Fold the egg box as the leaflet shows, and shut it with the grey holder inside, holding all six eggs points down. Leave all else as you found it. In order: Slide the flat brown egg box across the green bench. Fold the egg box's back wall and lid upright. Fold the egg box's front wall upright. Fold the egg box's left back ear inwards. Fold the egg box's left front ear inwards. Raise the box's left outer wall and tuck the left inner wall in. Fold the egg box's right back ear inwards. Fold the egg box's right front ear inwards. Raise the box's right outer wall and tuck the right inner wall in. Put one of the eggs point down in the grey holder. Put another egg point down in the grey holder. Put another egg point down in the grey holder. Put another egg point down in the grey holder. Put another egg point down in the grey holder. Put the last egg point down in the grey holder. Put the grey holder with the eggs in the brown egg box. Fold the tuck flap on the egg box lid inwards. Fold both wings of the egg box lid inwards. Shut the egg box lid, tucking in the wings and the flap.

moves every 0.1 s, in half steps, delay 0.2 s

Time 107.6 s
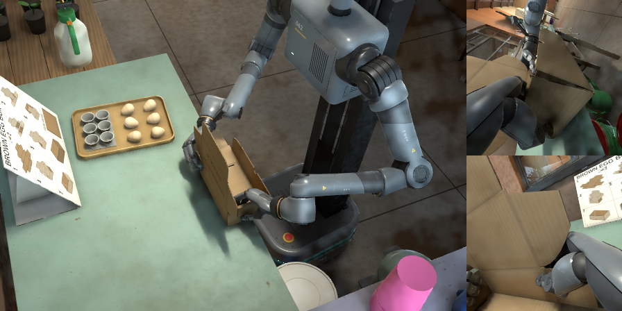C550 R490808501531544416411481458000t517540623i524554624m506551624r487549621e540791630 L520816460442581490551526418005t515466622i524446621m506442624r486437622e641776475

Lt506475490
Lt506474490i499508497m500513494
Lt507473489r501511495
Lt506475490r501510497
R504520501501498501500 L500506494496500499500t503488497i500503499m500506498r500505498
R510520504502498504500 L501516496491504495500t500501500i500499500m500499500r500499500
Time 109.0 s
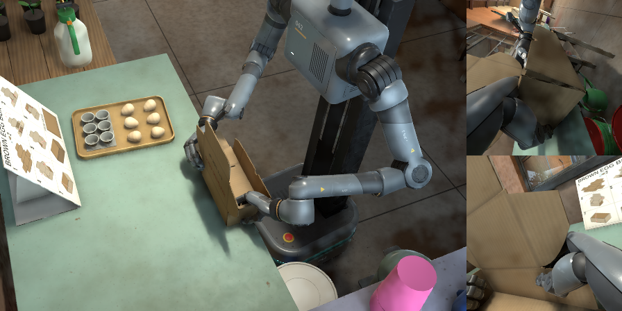C550 R491808501529543415412478458000t517540623i524555624m506551624r487548621e541791630 L521820460444582487550521416008t515468622i524445622m506441625r486436622e640776474

Lt501490497i500503499m500503499r500505498
L501514496t501496499i500501500m500501500r500502499
L500514497t500501500i500497501m500499500r500500501
L500518497t500503500i500496501m500498500r500499500
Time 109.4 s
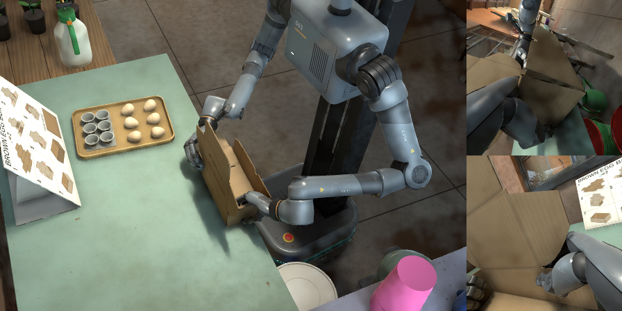C550 R491808501529543415412478458000t517540623i524555624m506551624r487548621e541791630 L521820460445582488550521416007t515467622i524444623m506442624r486438622e640776474

L500522497i500496501m500498500r500499500
Lt501503500i500496500m500497500r500498500
L500522494
R503520500 Lt500501500r500499500
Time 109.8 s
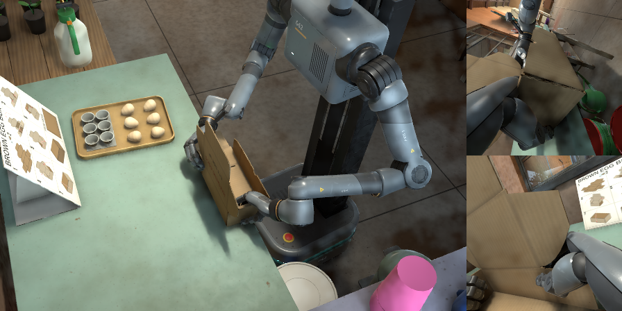C550 R491808501529544415412478458000t517541623i524555624m506551624r487548621e541791630 L521820460445583488550521416013t515470623i525441624m506440625r486437623e640776474

Lt500499500
hold
hold
hold
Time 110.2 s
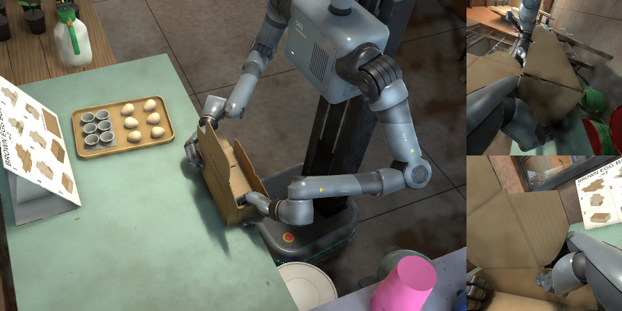C550 R491808502529543415412478458000t517540623i524555624m506551624r487548621e541791631 L521820460445583488550521416017t516471623i525438624m506438625r486435623e639776474

Lt501499501i500500501m500504500r501509498
Lt501498501i500502501m500505500r501510498
Lt501497501m500505500r500504498
Lt500496500i500504500m500505500
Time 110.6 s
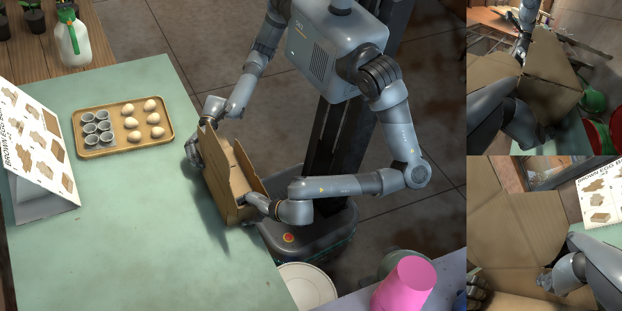C550 R491808502529543415412478458000t517540623i524555624m506551624r487548621e541791631 L521820460446583488550521416015t516470623i525438624m506439625r486436623e639776474

Lt500501500i500505500m500501500
Lt500501500i500505500
Li500505500m500500499r500502499
Li500505500
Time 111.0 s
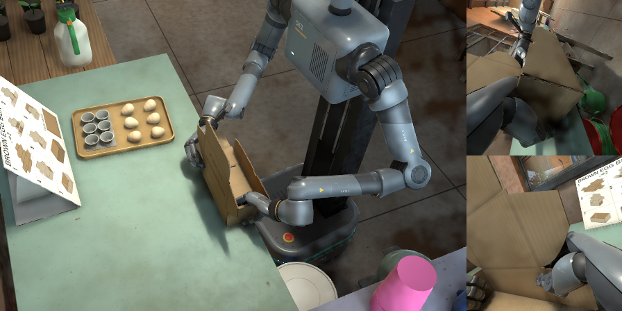C550 R491808502529543415412478458000t517540623i524555624m506551624r487548621e541791631 L521820460445583488550521416010t516469624i525442625m506442625r486437622e639776474

Lt501489497i500505498m500504498r500503499
Lt503474490i499512494m500509496r500505498
Lt505462482i499518490m500513495r501507498
Lt506462481i498519490m500513494
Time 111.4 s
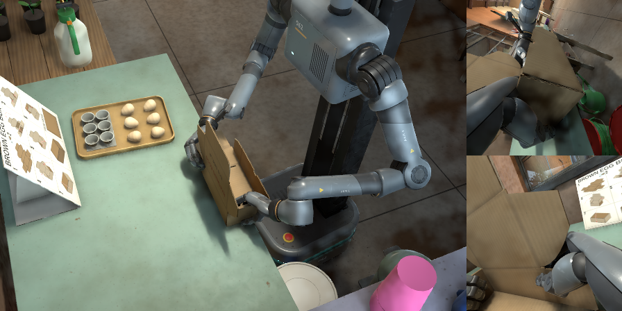C550 R491808502529543415412478458000t517540623i524555624m506551624r487548621e541791631 L521820460446583488550521416008t516469624i524447625m506442625r486437622e639776474

hold
Lt507463481
Lr501507497
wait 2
Rt500522491i499483492m500489494
Rt500505499i500496499m500497499r500499500
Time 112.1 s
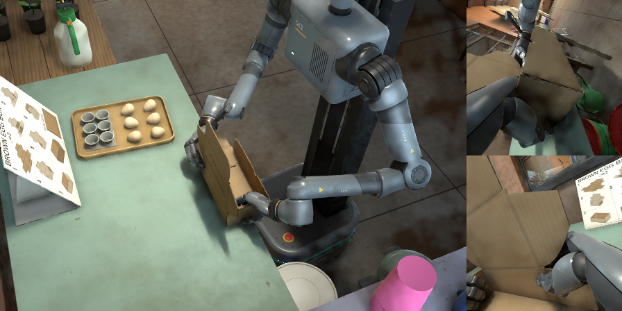C550 R491808502529544415412478458000t517540623i524555624m506551624r487548621e541791631 L521821460446583488550520416004t515466623i524448624m506443625r486438621e639776473

Rt500499500i500501500m500501500r500501500
Rt499499500i500501500m500501500r500502500
Rt499498499i500501499m500502499r500502500
Rt499498499i500502499m500502499r500503500
Rt499493500i501506500m500508500r499508500
Rt499487500i501514500m500515500r498521501
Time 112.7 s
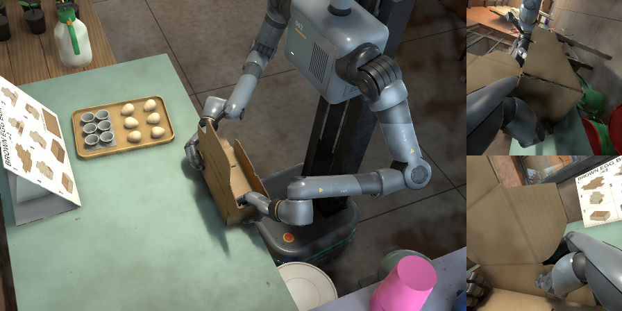C550 R492810502530544416412478458001t517538623i524557625m506554624r487550621e541791631 L521821460446583488550520416004t515466623i524448624m506443625r486438621e639776474

Rt500487501i501514501m500515501r499516500
Ri501508500r499509499
Ri500501500r500504499
Rm500501500
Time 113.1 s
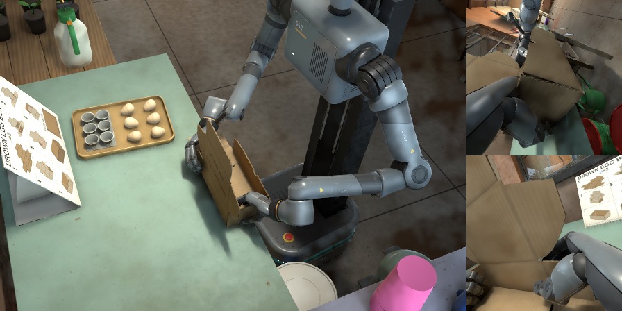C550 R492810502530545416412479457024t516527623i526569625m506567624r486567622e541791631 L521821459445583488550521416004t515466623i524448624m506443625r486438621e640776474

hold
hold
hold
hold
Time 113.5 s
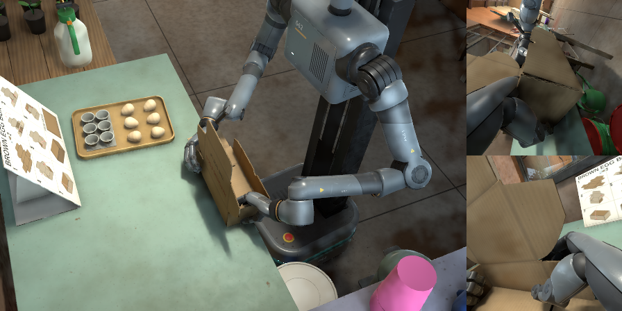C550 R492810502530545416412479458031t517523624i526570625m506571624r485570621e541791631 L521821460445583488550521416004t515466623i524448624m506443625r486438621e640776474

R493498507
R483486538
R470476567 L499518499
R465474579 L499512499
R467474580 L499508499
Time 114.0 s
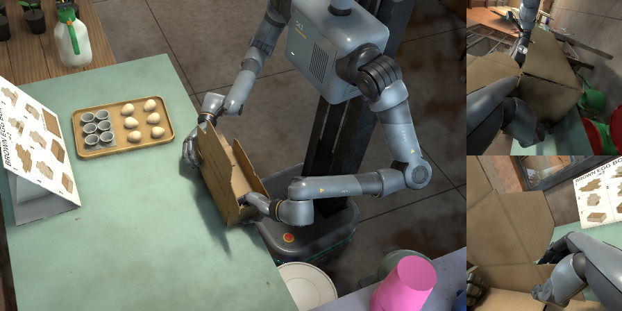C550 R489808507530545416412479458031t517523624i526570625m506571624r485570621e540790634 L521821459445583488550521416004t515466623i524448624m506443625r486438621e640776474

R465474579 L497504497
R470480570 L497502497
R483490541 L491502495
L487502494
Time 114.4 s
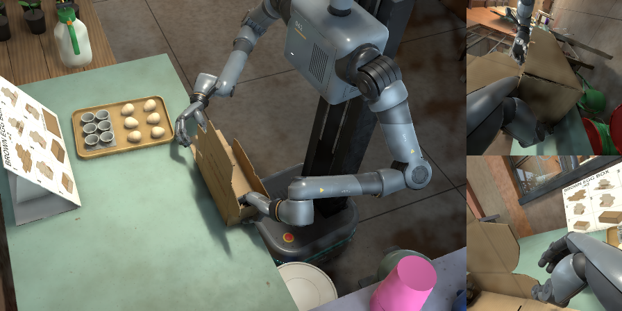C550 R482803525530545416412479458031t517523624i526570625m506571624r485570621e533779651 L521820459445583488550521416004t516466623i524448624m506443625r486438621e640776474

L487502494
L490502496
hold
hold
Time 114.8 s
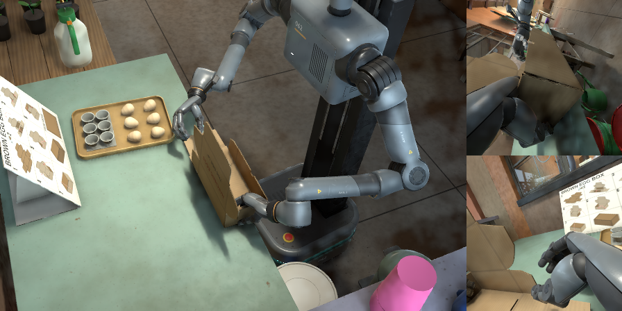C550 R481802528530545416412479458031t517523624i526570625m506571624r485570621e531774656 L519820458445582488550521416004t516466623i524448624m506444625r486439621e638776473

hold
R500500500
Lt505466485i499518491m500511495r500504499
Lt502484495i499508497m500505498r500502499
L499498499t500501500i500499500m500499500r500499500
L499496499
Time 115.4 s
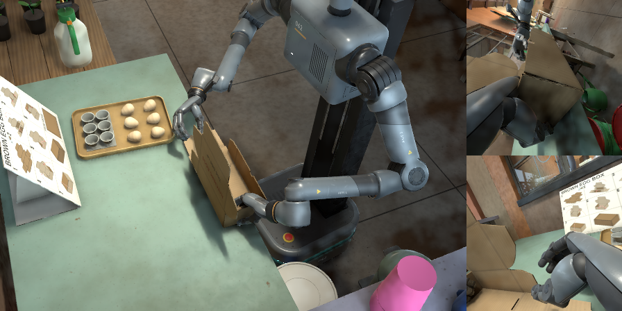C550 R481802528530545416412479458031t517523624i526570625m506571624r485570621e531774656 L518820458444582488550521416004t516466623i524448624m506443625r486438621e638777473

L499496499t500501500i500498500m500498500r500498500
L500494500t500501500i500498500m500498500r500498500
L501492501t500502500i500496500m500496500r500496500
L506486502t501508499i501488500m500491499r499491500
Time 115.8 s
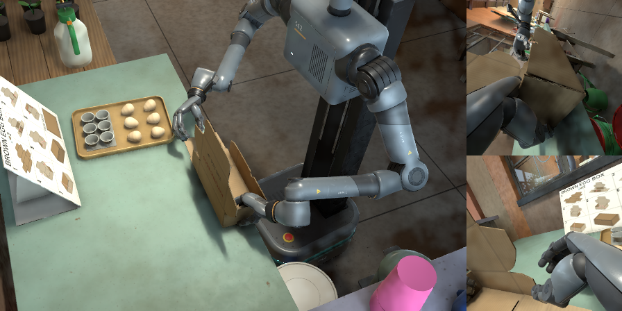C550 R481802528530545416412479458031t517523624i526570625m506571624r485570621e531774656 L518820458444582488550521416009t515469623i524446624m506441625r486436621e638777473

L516474503t501510500i501486501m500489500r499491500
L532452507t501506500i501488501m500492500r499494500
L549430511r500499500
R500500500500498503500 L553424512499500499500r500502500
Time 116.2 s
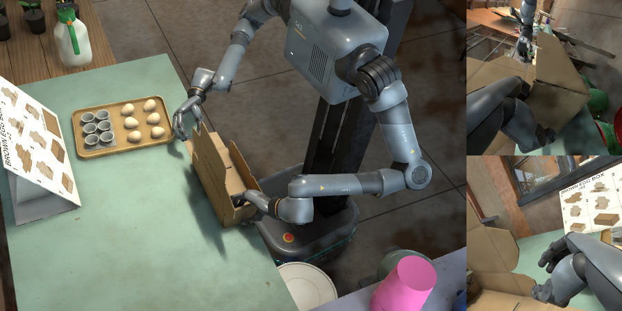C550 R481802528530545416412479458031t517523624i526570625m506571624r485570621e531774656 L521815459444582488550521416028t516477623i525434625m506432625r485428621e639775473

R500500503502496504500 L546430514500500497500
R498502506505492512500 L522452514501502493500
R496502507508484521500 L495478512502502489500
R492504509510480525500 L478494510502502489500
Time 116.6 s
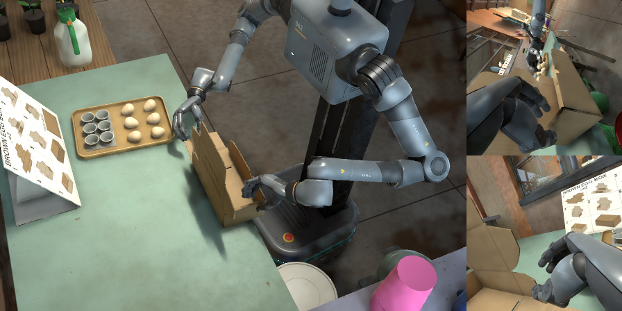C550 R481802529531546417413477455031t517523624i526570625m506571624r485570621e529773657 L531799462445583487550520416031t516477623i526430625m506430625r485429621e650769474

R491504510510478528500 L475500510502502486500
R495504512510478528500 L477498511502502486500
R495502512510480528500 L477498511501502487500
R495502512510480528500 L477498514501502487500
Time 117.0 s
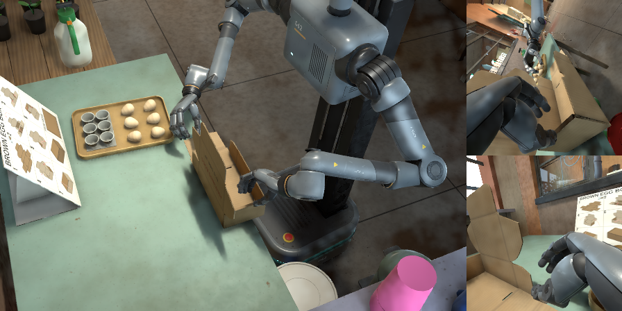C550 R480803531532558425427465441031t517523624i526570625m506571624r485570621e518762659 L527798464453588489551516415031t516477623i526430625m506430625r485429621e646767469

R496502510510478528500 L477498511502502486500
R496504510512478526500 L481504510503502487500
R495504512512478526500 L485512511503500487500
R495502512510478528500 L492518512501500487500
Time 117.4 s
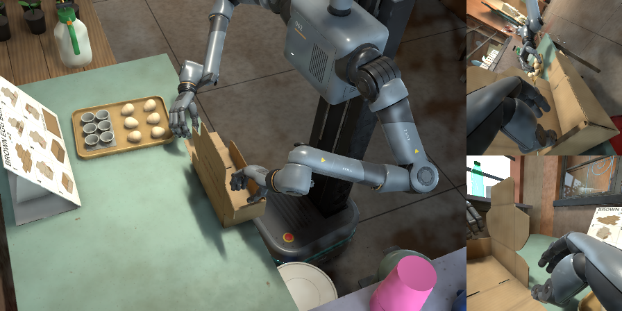C550 R479804533529570435445456429031t517523624i526570625m506571624r485570621e508751659 L522798466463592490551512415031t516477623i526430625m506430625r485429621e638766462

R496502510510480528500 L496518510501502487500
R499504510510480528500 L495518509501502487500
R498504511512478526500 L495520509501502487500
R496504510512478526500 L494522510502502486500
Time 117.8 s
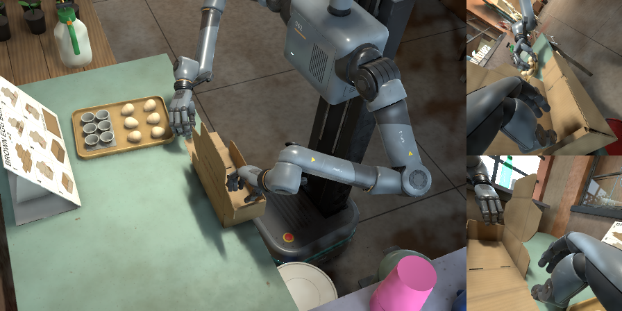C550 R478806536523580445467453418031t517523624i526570625m506571624r485570621e501741657 L521802468472596492552508415031t516477623i526430625m506430625r485429621e633766459

R495504512510480528500 L494522510502502486500
R498504511510478528500 L494520510501502487500
R499504510512478526500 L496520510501500487500
R501502508510482522500 L495532512502500489500
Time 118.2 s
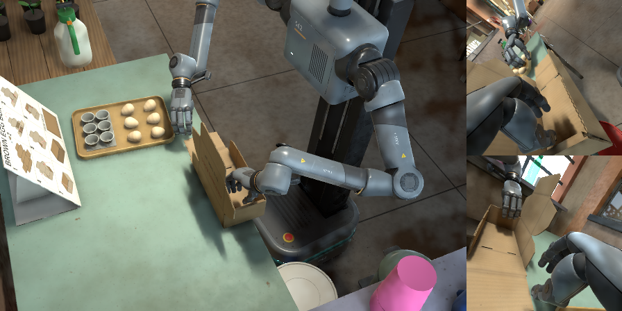C550 R477807539513588454490455411031t517523624i526570625m506571624r485570621e497734655 L520807470482598493551503414031t516477623i526430625m506430625r485429621e627767457

R499502507507488517500 L492550512502500491500
R499502504504492511500 L494558513
L495558512
L498550506
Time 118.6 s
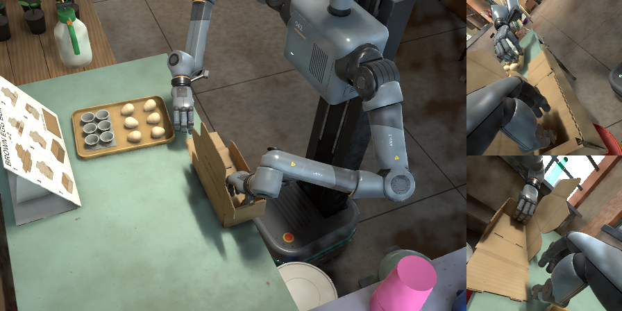C550 R476808541504592461508461408031t517523624i526570625m506571624r485570621e495729654 L519815473490599494551500414031t516477623i526430625m506430625r485429621e622768457

L500536503
L503534500
Lt501498501i500498501
L503534497i500497501
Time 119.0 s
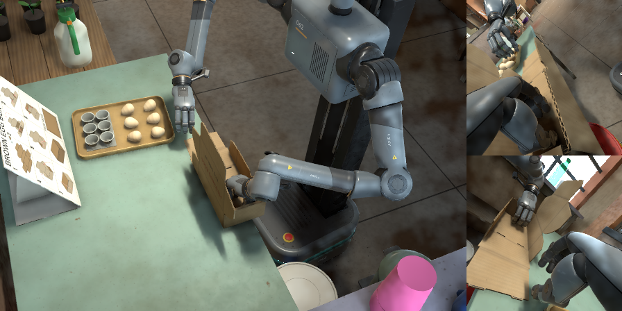C550 R477808542503592461509461409031t517523624i526570625m506571624r485570621e495729653 L518821474488599493552500414032t516479623i525432624m506430625r485429621e621771459

Lt501497501i500496501
Lt501496501
Lt501496500i500496501
R494502495 Li500495501
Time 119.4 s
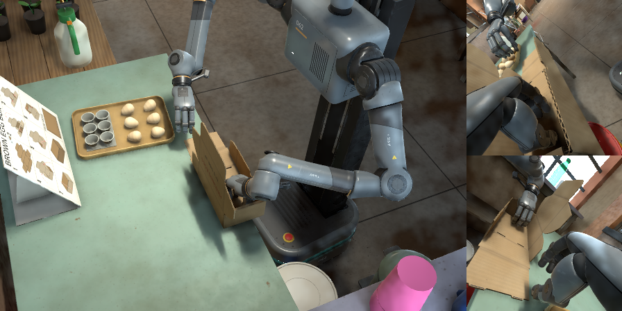C550 R477808541503592461509461409031t517523624i526570625m506571624r485570621e495729653 L518821474489599492552499414031t516478624i526431624m506430625r485429621e621771459

R494502492 Lt502497500
R494504492 Lt502496500
hold
R496502496 Li500495501
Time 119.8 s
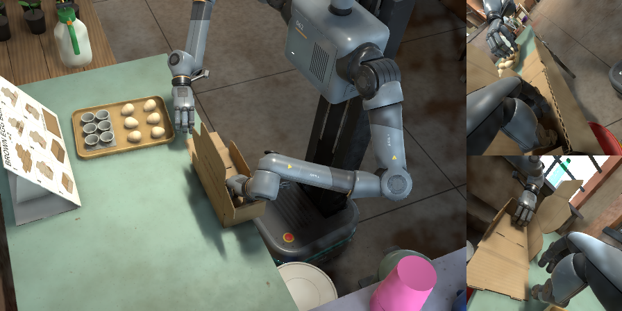C550 R477808541503592461509461409031t517523624i526570625m506571624r485570621e494729653 L518821474489599492552499414031t516478624i526431624m506430625r485429621e621771459

hold
Li501494501
Rt508503500i501507501m500502501
Rt533518496i502524500m500517504r499508501 Lt502496499
Rt549538483i505550490m500541502r497528501
Rt544555466i506558478m500566487r495556490
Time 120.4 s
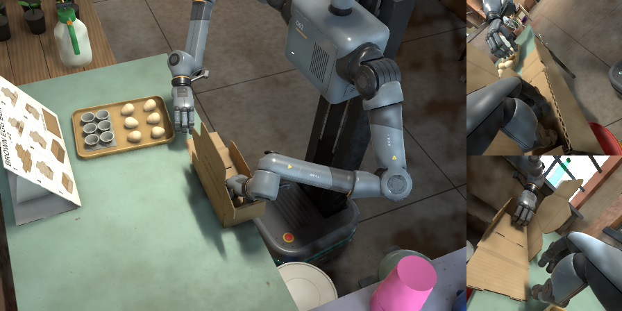C550 R476808541503592461509461408031t518523624i526572625m506571625r485570621e494729653 L518821474489599492552499414031t516478624i526430624m506430625r485429621e621771459

Rt516561456i505544477m500562476r494557481 Li501494502
Rt494546465m500540476r496540480 Lt502495500i501493502
Rt489524482i501507493
Rt489509496i500499500m500502498
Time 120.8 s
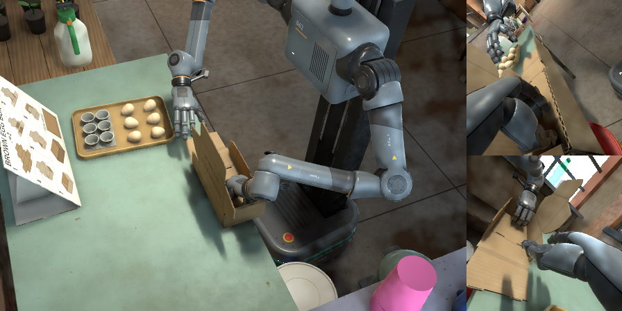C550 R476808541503592461509461408041t574576593i532632608m506635618r481621615e494729653 L518821474489599493551500414031t516478623i526430624m506430625r485429621e621771459

Rt494497507i499492507m500472518r501488509
Rt490489513i498481514m500416514r506442517
Rt483482516i497477516m500395474r508405489 Lt503495500
Rt479483512i498482511m500423445r507415450 Li501492502
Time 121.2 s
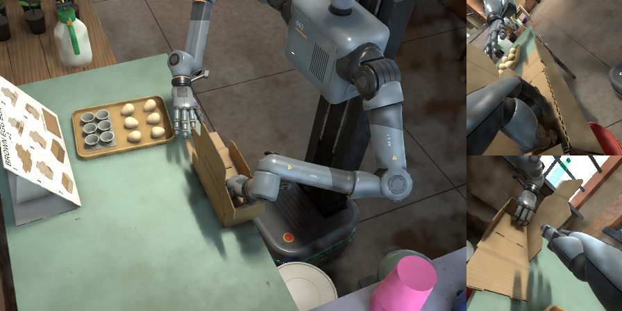C550 R476808541503592461509461408024t560600578i532636604m506645610r479636605e494729653 L518821474489599493551500414031t516478623i526430624m506430625r485429621e621771459

Rt483487507i499489506m500469450r503455444
Rt490493502 Lt503495500
Rt496496501i500497501m500500493 Lt503494500
R496504496m500500494r500501494
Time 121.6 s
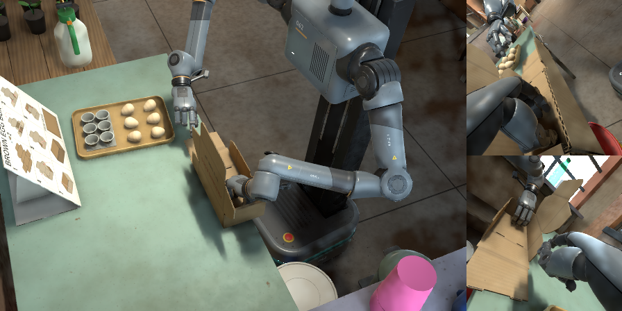C550 R476808541503592461509461408000t539581594i530613620m506541574r487536573e494729653 L518820474489599493551500414031t517478624i526430625m506430625r485429621e621771459

R491530486 Li501491501
R485566471501502499500
R472568456500504497500
R456548447
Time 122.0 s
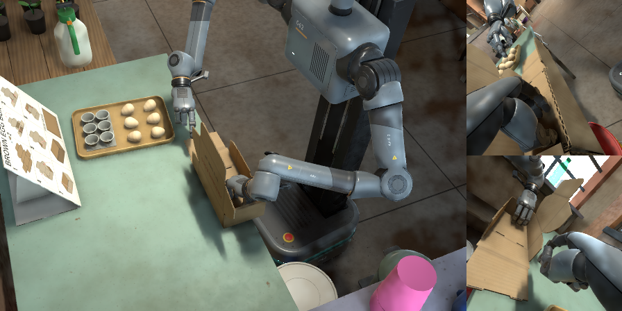C550 R476810540503592461509461408000t536577595i529610621m506540565r487537560e494731652 L518820474488599493551500414030t517477624i526430625m506430625r485429621e621771459

R475526443497502500500
R516516442492500501500
R556518464486502501500 Lt503496500
R577520491482506500500
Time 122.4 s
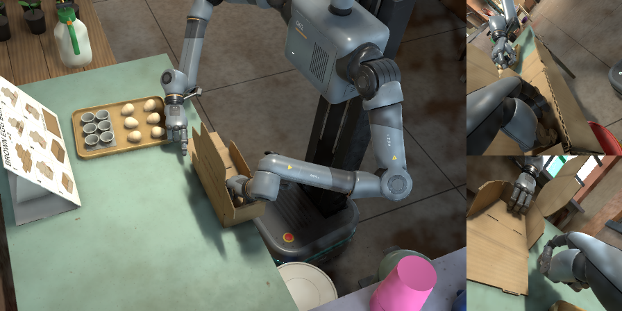C550 R471820530504592460507460409000t536577595i529610621m506540564r487538560e490742642 L518820474489599493551499414030t517477624i526429625m506430625r485429621e621771459

R585522495484514500500
R586522475489520501500
R570520447494524500500
R545516425497526500500 Lt503496499
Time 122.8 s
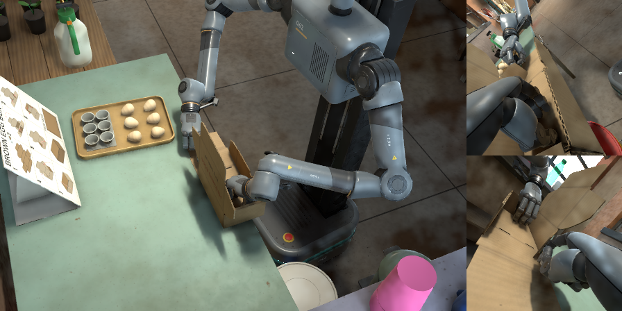C550 R486823525501586450503450414000t536577595i530610620m506540564r487538559e502758647 L518820474489599492551499414030t517477624i526429624m506430625r485429621e621771459

R515510423500520500500i500501500 Li501492502
R490504433500512500500
R482502457
R489502482i500502499
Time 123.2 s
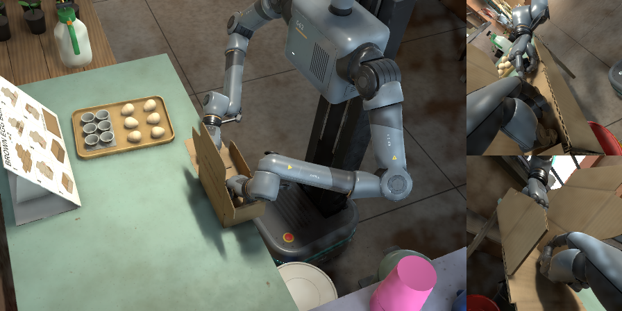C550 R496826512493585447488447416000t536577595i529609621m506540564r487538559e520779641 L518821474489599493551500414031t517477623i526430624m506430625r485429621e621771459

hold
Li501491502
hold
hold
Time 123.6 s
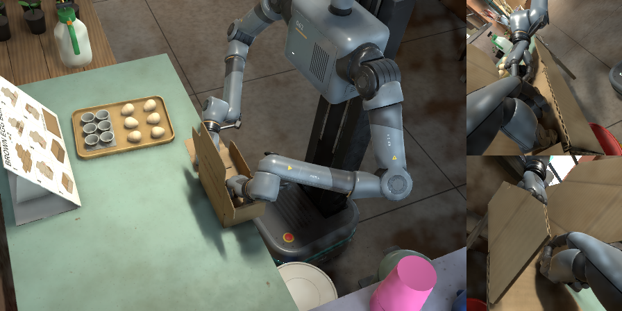C550 R495825507491585447487447416000t536577595i530610620m506540564r487538559e520781637 L518820474488599494551501414031t517477623i526430625m506430625r485429621e621771459

Li501490501
R496506499
hold
R494506498 Lt503496500
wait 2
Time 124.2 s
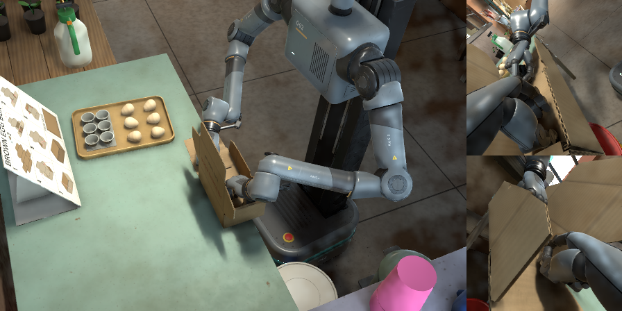C550 R495826507491585447487447417000t536577595i530611620m506540564r487538559e520781637 L518821474488599494551500414031t517477623i526429625m506430625r485429621e621771459

R505502528501496499500i500499500
R509502562501490499500
R498496587503480500500i500499501
R482490596503472500500 Lt503496501
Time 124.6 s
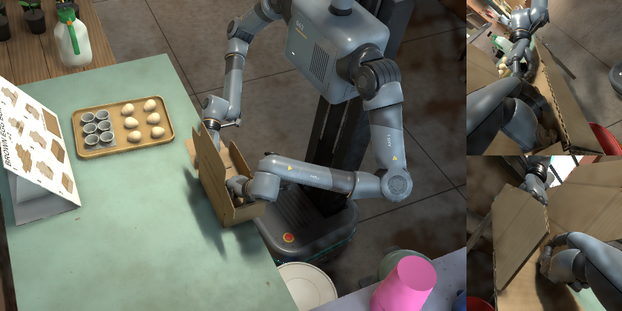C550 R496826511493585447489447416000t536577595i530610620m506540564r487538559e519780639 L518821474489599493551500414031t517477623i526429625m506430625r485429621e621771459

R484486600507470498500
R501488602510470498500
R523490595508474499500 Lt503497500
R542496585507480498500
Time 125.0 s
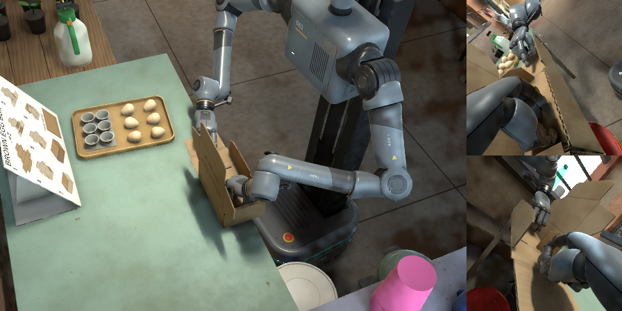C550 R495823532502586450506450414000t536577595i530610621m506540564r487538559e508760653 L518820474489599493551499414030t517476624i526429625m506430625r485429621e621771459

R564500557507484498500
R578502524507486498500
R562504472
R531504434
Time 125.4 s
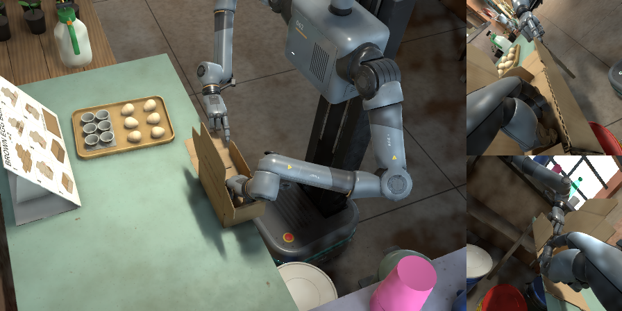C550 R506822549508589455518454413000t536577595i529610621m506540564r487538559e508743662 L518820474489599492551499414030t517477624i526429625m506430625r485429621e621771459

R478502435 Lt503498500i501491502
R433502452
R423504442499496499500
R437508420499492499500i500501499
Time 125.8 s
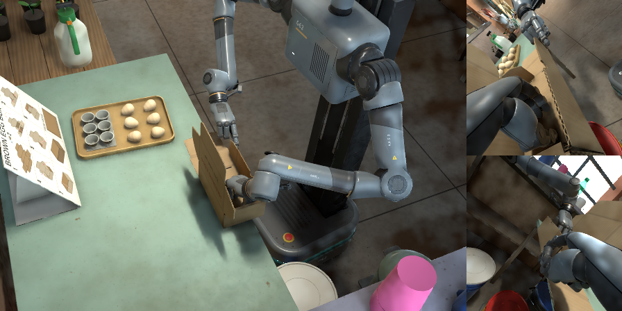C550 R509822538509589456520455413000t536577595i529610621m506540564r487538559e505748657 L518820474489599493551500414030t517476624i526429625m506430625r485429621e621771459

R471512405501484499500i500502499
R510512404503476500500i500502499
R535510430501480501500 Lt503497499
R546506460500488500500 Li501489501
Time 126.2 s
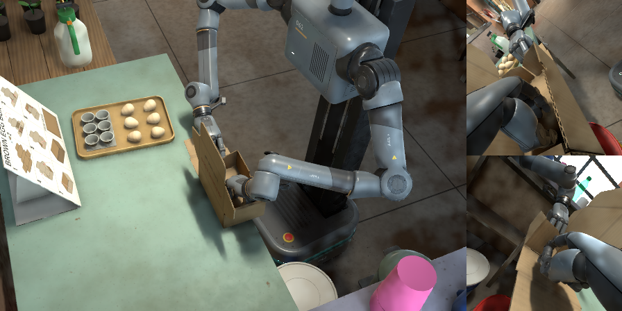C550 R501824522514589457528454416000t536577595i529609621m506540564r487538559e492749641 L518820474489599493551500414031t517477624i526430625m506430625r485429621e621771459

R530504484i500501499
hold
hold
hold
